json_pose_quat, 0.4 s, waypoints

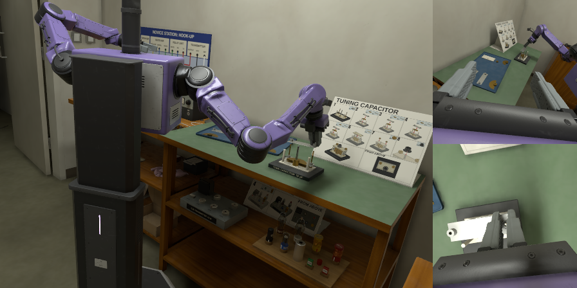R 265 -674 132, 35 -25 -90, -47 -88 6, 13. L 531 133 393, -3 -98 -19, -100 3 0, 94. Base. Camera -1029 -519 511, 93 17 -32, 21 -97 9
{"right": {"position": [0.265, -0.674, 0.132], "rotation": [0.081, 0.948, -0.230, 0.204], "gripper": 0.013}, "left": {"position": [0.531, 0.133, 0.393], "rotation": [0.458, 0.535, -0.554, 0.444], "gripper": 0.094}, "base": [0.000, 0.000, 0.000]}

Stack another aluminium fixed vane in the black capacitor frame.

{"right": {"position": [0.265, -0.674, 0.122], "rotation": [0.081, 0.949, -0.227, 0.202], "gripper": 0.000}}
